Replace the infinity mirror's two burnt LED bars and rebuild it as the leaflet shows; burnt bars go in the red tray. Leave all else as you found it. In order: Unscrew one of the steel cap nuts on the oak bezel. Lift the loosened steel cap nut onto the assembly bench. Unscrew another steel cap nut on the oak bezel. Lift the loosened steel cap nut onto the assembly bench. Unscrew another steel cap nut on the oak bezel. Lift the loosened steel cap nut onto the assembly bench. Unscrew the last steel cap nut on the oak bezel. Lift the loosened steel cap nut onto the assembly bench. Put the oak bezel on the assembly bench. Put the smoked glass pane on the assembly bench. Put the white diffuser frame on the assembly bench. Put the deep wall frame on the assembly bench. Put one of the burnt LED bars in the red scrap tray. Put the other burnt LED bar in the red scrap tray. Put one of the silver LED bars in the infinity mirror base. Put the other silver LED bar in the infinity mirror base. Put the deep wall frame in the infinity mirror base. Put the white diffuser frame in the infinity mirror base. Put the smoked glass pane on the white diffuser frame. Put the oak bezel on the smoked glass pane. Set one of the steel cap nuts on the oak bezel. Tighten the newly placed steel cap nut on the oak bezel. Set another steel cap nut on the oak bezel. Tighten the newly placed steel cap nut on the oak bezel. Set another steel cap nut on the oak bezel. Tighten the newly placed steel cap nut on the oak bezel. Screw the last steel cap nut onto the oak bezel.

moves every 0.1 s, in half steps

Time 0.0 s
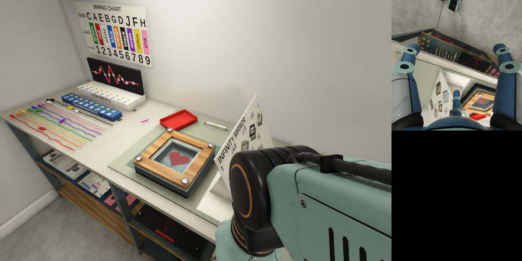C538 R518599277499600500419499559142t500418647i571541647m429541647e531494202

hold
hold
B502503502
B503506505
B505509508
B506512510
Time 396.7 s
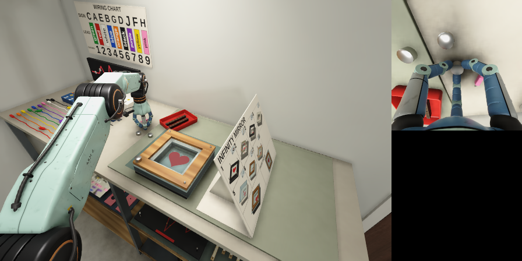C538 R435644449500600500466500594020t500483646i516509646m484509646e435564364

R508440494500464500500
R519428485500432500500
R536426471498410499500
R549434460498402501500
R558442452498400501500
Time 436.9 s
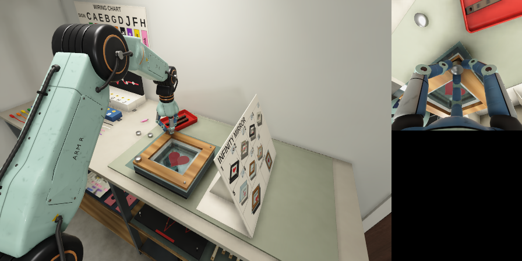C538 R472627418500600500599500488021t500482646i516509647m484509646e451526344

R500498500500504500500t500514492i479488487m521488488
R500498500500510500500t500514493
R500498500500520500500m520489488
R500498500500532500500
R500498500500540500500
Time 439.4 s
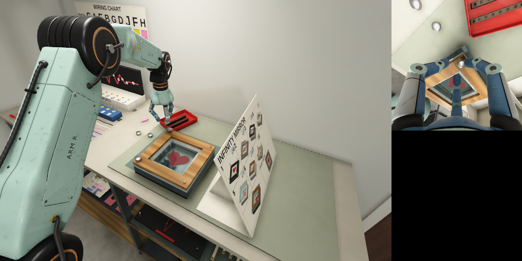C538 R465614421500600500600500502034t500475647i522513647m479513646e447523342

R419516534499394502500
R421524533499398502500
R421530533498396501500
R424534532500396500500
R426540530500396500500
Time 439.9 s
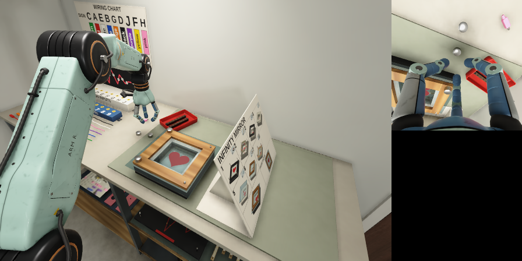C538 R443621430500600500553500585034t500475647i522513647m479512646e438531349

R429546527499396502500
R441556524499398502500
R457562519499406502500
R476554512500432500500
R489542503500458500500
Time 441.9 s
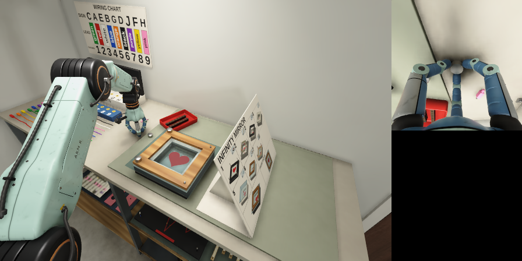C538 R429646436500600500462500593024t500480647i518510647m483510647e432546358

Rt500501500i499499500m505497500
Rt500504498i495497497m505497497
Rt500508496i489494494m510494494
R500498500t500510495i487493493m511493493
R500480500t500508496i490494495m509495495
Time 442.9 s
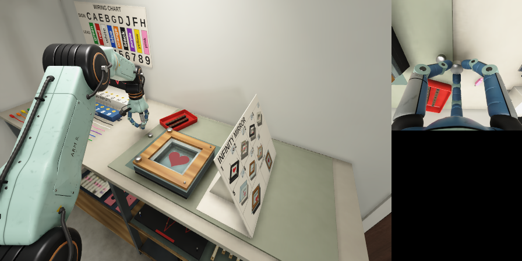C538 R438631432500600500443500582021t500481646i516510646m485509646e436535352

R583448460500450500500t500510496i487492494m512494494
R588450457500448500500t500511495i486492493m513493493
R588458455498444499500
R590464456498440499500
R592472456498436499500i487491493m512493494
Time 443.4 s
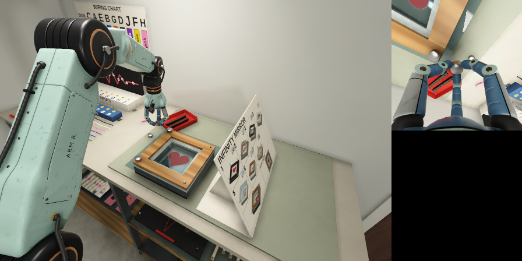C538 R462618420500600501410499544020t500482646i516510646m485509646e446523342

R593478454498434499500
R595486453498432499500
R597494454498432499500
R597498454498436499500
R595500453498438499500
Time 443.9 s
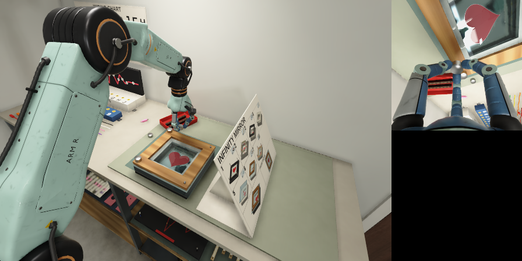C538 R488615408499600500401499484020t500482646i517509646m485509646e456519335

R595498453498444499500
R595498453500450500500
R593500452500458500500
R583504458499464498500
R561516470499470498500
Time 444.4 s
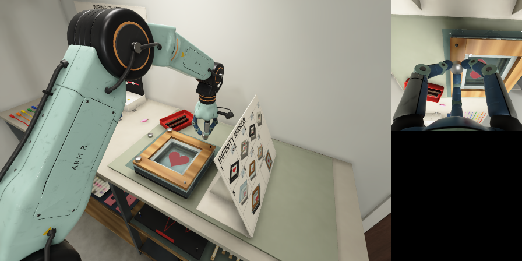C538 R513615396500600500418500443020t500482646i517509646m485509646e466519331

R534528483500480500500
R515522492500490500500
hold
hold
hold
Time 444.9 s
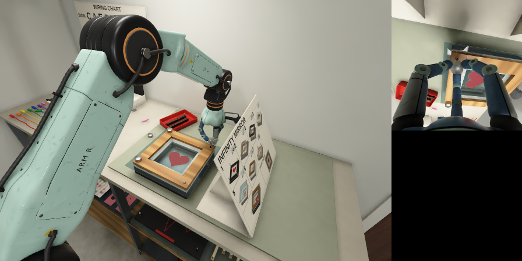C538 R518619393500600500424500435020t500482646i517509646m485509646e469521331

R498512501
R498524501
R499528502
R500522500
R500516500
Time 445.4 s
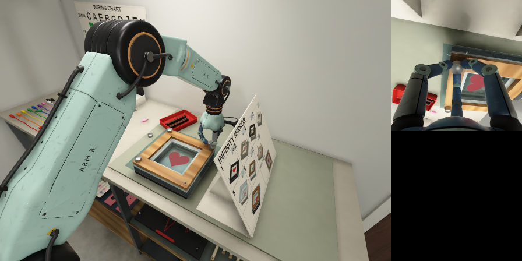C538 R517624393500600500424500435020t500482646i517509646m485509646e470523333

R500512500
R500508500
hold
hold
R498502499500514500500t500514494i482490490m515491492
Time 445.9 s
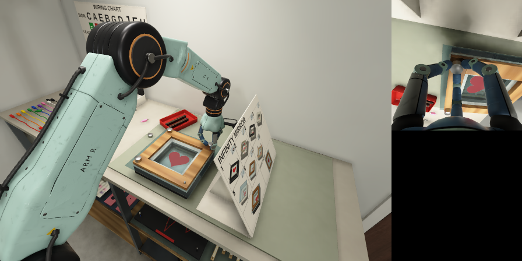C538 R517626393500600500423500436020t500481646i517509646m485509646e470523333

R498502499500536500500t500515493i481489489m516490491
R498502499500570500500
R500502500500602500500i480490489
R498502499501616498500
R498502499501618498500
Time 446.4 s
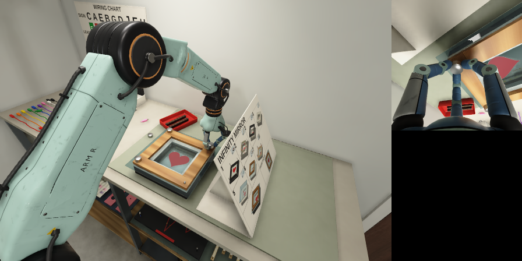C538 R517626394501600500401501513020t500481646i516509646m485508646e470523333

R498502499500618500500
R498502499500618500500
R498502499500618500500
R496502499500618500500
R496502499500620500500i483489490
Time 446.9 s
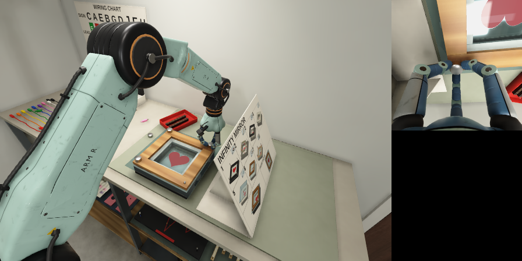C538 R518626393500600500467500594020t500481646i515509646m484508646e470524333

R496502499501620498500
R496502499501620498500m519492490
R496502499500618500500
R496502499502618501500
R496502499502618499500
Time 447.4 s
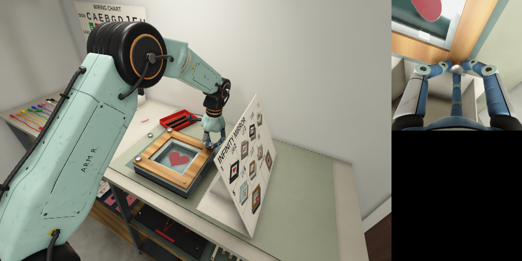C538 R518626393500600500570500571020t500482646i515510646m485509646e470523333

R496502501501618498500
R498502501500620500500
R498502501500620500500i483487489m517489489
R498502501500618500500
R498502501501616498500
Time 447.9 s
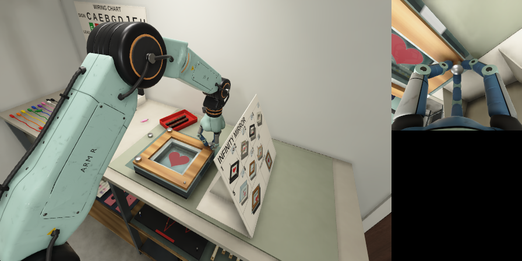C538 R518626393500600500595500468020t500482646i516510646m485509646e470523333

R498500501501618498500
R498500501502618499500
R499502502502620499500
R499502502500620500500m516489491
R499500502500618500500
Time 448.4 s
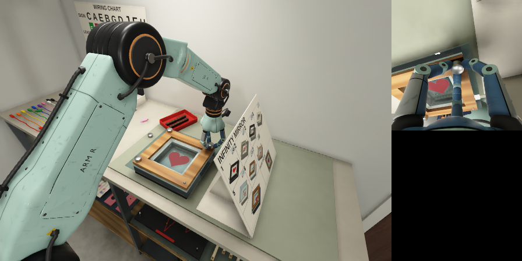C538 R517626393500600500513500401020t500482646i517509646m486509645e470523333

R499500502501618498500
R500500500501612498500
R500502500500570500500
R500502500500524500500
hold
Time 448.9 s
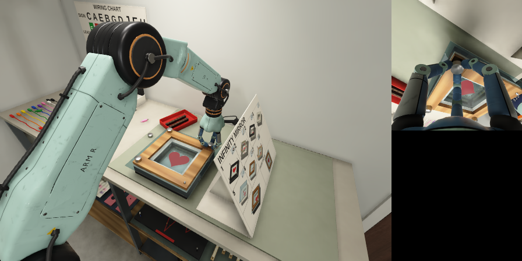C538 R517626393500600500451500413020t500482646i517509646m486509646e470523333

Rt501514493i481489489m514489491
Rt501511495i485492492m511492494
R500500500500498500500t500504498i495497498m504497498
R500500500500488500500t500499500i501500500m499501500
R500502500499448502500t500497500i503501500m498502500
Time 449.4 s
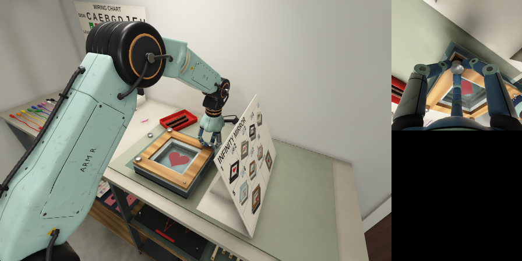C538 R517626393500600500459500409023t500480646i518510647m485510646e470523333

R500502500499410502500
R500500500499394502500m499501500
R500498500500388500500
R500500500500388500500m499501500
R500500500499390502500m498501500
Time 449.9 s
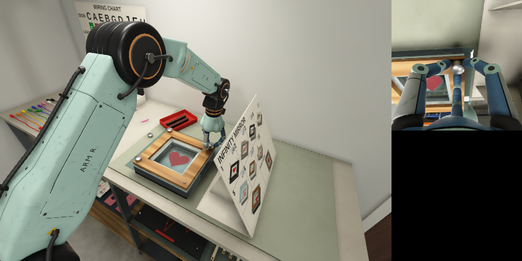C538 R517626393500600500556500417027t500479646i520510646m483511646e470523333

R500500500499390502500
R500498500499388502500t500499500
R500498500499386502500i500501500m499500500
R500500500500388500500
R500500500500388500500m499500500
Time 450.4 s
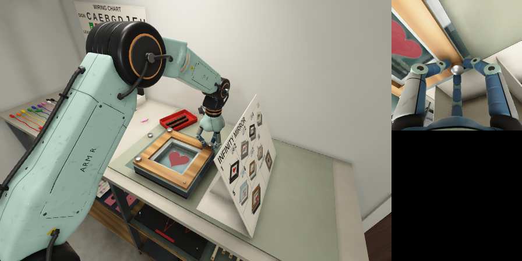C538 R517626393500600500600500508029t500478646i520511646m481512646e470523333

R500500500499388502500
R500500500499388502500
R500500500499388502500
R500500500499388502500
R500500500499388502500
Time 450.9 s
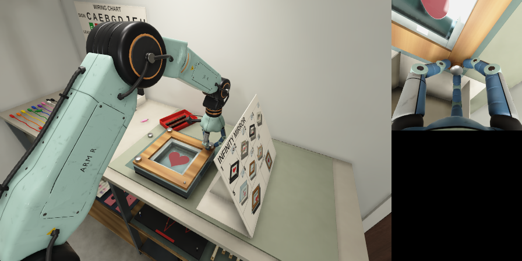C538 R517626393500600500542500591029t500478646i520511646m481512646e470523333

R500500500500390500500
R500500500500388500500
R500498500500388500500
R500498500499388502500
R500500500498390501500
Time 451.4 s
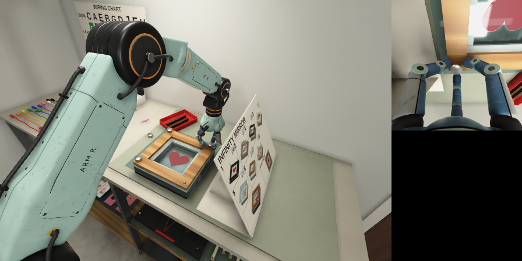C538 R517626393499600500442500582029t500478646i520511646m481512646e470523333

R500500500500388500500
R500500500500388500500
R500500500500390500500
R500500500499390502500
R500500500499386502500
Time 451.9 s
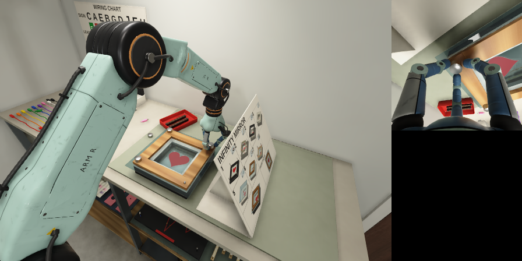C538 R517626393499600500401499490029t500477646i520511646m481512646e470523333

R500500500500386500500
R500498500500398500500
R500498500500434500500
R500500500500476500500
hold
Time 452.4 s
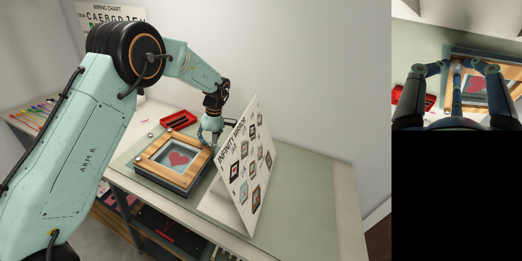C538 R517626393500600500424500435029t500477646i520511646m481512646e470523333

hold
R500500500500502500500t500504500i496498500m503498500
R500500500500504500500
R500500500500504500500t500502500i496498500
R500500500500512500500t500498500i500501500m503498501
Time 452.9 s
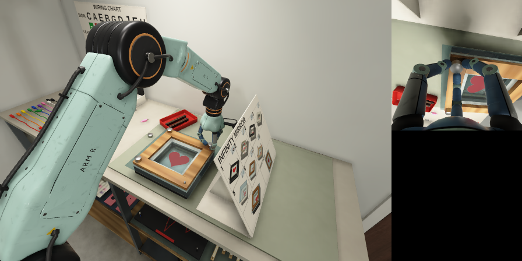C538 R517626393500600500422500437024t500479647i518510647m483510646e470523333

R500500500500550500500m503498501
R500500500500590500500t500499500m504497500
R500500500501608498500t500501499i499499499m501499499
R500500500501612498500t500507497i492495496m508495495
R500500500501612498500t500512495i485491492m514490491
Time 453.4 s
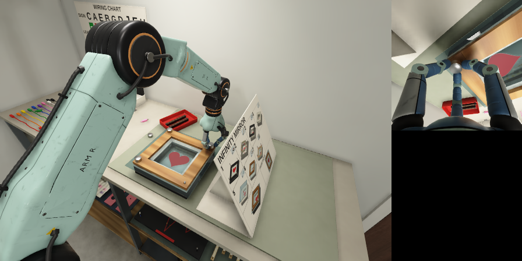C538 R517626394500600500402500519021t500479646i516509645m486510646e470523333

R501500498500612500500t500515493i482489490m518488488
R501500498500612500500i484490491
R501500498500612500500
R501500498500612500500t500514494m517487489
R499500498500610500500
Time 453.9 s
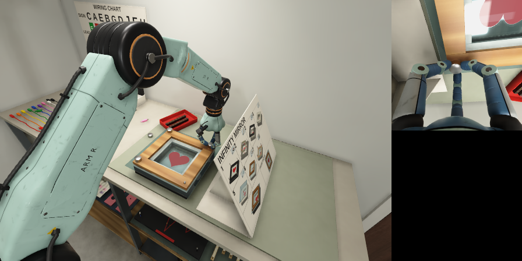C538 R517626394500600500468500595020t500480645i514509645m486510646e470523333

R499500498501612498500
R497500497501612498500
R497500497500610500500
R497500497500610500500
R497500497500612500500
